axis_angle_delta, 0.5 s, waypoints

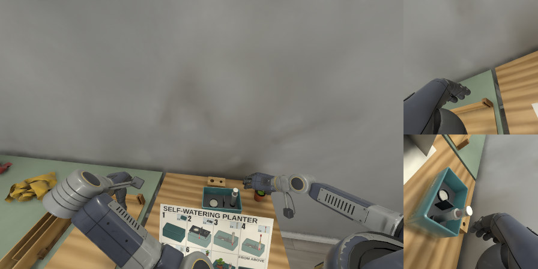R 454 -361 191, 33 -21 -92, 55 84 1, 87, tips 15 -4 124, 21 97 125, 4 98 125, -13 99 122, -27 96 106. L 440 169 350, 0 0 -100, -100 0 0, 96, tips 15 12 123, 21 -106 124, 4 -106 125, -13 -107 122, -28 -104 102. Base. Camera 118 -21 815, 79 -17 -59, -21 -98 0

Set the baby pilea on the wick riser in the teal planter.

right position: -1.0 -4.5 -6.0; rotation: -0.43 -0.75 0.50 18.6; gripper: 8.7; thumb: 0.0 -0.1 0.0; index: 0.0 0.1 0.0; middle: 0.0 0.0 0.0; ring: 0.0 0.0 -0.1; little: 0.0 0.2 -0.1
left position: 0.0 0.0 0.0; rotation: 0.39 0.91 0.16 0.1
base: 0.0 0.0 0.0
